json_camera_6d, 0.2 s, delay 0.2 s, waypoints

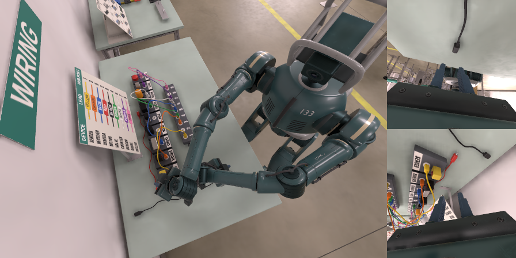R -135 206 750, -52 11 85, -47 79 -40, 30. L 168 194 865, 66 11 75, -38 -81 45, 30. Base. Camera 1740, -5 -47 -88
{"right": {"position": [-0.135, 0.206, 0.750], "rotation": [0.710, 0.608, 0.356, -0.474, 0.786, -0.397], "gripper": 0.030}, "left": {"position": [0.168, 0.194, 0.865], "rotation": [-0.650, 0.578, 0.493, -0.379, -0.809, 0.450], "gripper": 0.030}, "base": [0.000, 0.000, 0.000]}

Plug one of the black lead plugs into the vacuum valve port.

{"right": {"position": [-0.139, 0.212, 0.751], "rotation": [0.709, 0.593, 0.381, -0.448, 0.797, -0.405], "gripper": 0.030}, "left": {"position": [0.167, 0.196, 0.870], "rotation": [-0.648, 0.579, 0.494, -0.379, -0.809, 0.450], "gripper": 0.030}, "base": [0.000, 0.000, 0.000]}
